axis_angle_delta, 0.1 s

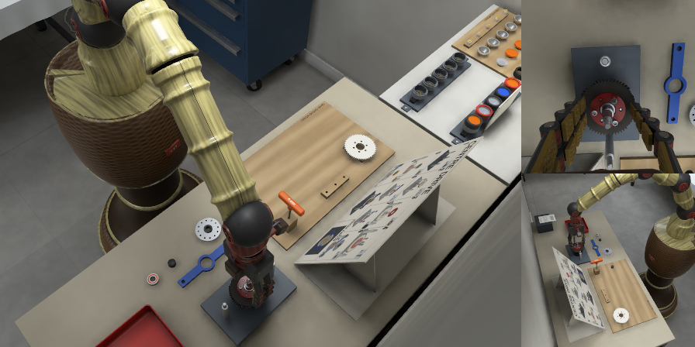R 678 -231 89, 0 0 -100, -99 14 0, 65. Base. Camera 908 -507 1039, -34 45 -83, 79 61 1

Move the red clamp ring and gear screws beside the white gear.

position: 0.0 0.1 0.1; rotation: 0.67 0.74 -0.02 0.1; gripper: 2.5
base: 0.0 0.0 0.0
